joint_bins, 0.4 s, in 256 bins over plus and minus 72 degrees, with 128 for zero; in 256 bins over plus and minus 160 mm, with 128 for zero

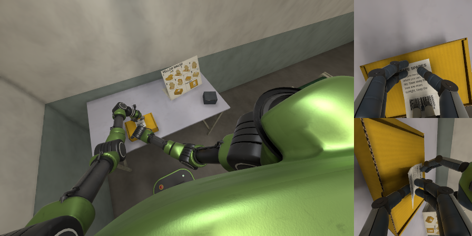R joints -38 13 71 -9 -72 39, 585 63 108, 82 2 -58, 58 1 82, 4, tips 0 -10 145, 12 11 146, -12 11 146. L joints -9 36 40 39 -77 66, 668 65 99, 20 -1 -98, -33 -94 -6, 17, tips 0 17 146, 12 -17 147, -12 -17 147. Torso joints 763. Base. Camera 92 -27 972, 45 -21 -87, -42 -91 0

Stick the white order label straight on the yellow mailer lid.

128 128 128 128 128 128 35 128 124 128 128 129 128 128 129 128 128 128 128 128 128 128 39 128 129 128 128 128 128 128 128 128 128 128 128 128
